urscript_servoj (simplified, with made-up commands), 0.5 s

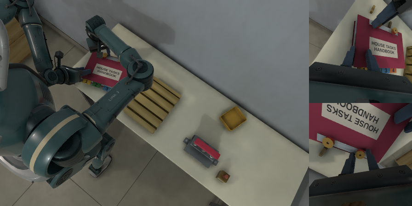R joints 81 8 -98 81 -98 79 -158, 452 31 857, 1 1 -100, -80 60 0, 30. L joints 79 15 -127 133 -165 97 150, 335 52 847, 72 -7 -69, 18 -94 28, 30. Torso joints 398. Base. Camera 98 -436 1755, 31 14 -94, 57 -82 6
right: servoj([1.4098, 0.1331, -1.7084, 1.4209, -1.7134, 1.3823, -2.7624])
right: rq_move(185)
left: servoj([1.3811, 0.2678, -2.2203, 2.3245, -2.8740, 1.7008, 2.6163])
left: rq_move(184)
set_torso([0.398])
set_base([0.000, 0.000, 0.0000])

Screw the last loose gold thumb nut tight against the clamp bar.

right: servoj([1.3986, 0.1331, -1.6944, 1.4195, -1.7287, 1.3955, -2.3938])
right: rq_move(220)
left: servoj([1.3797, 0.2676, -2.2223, 2.3156, -2.8647, 1.6920, 2.6104])
left: rq_move(185)
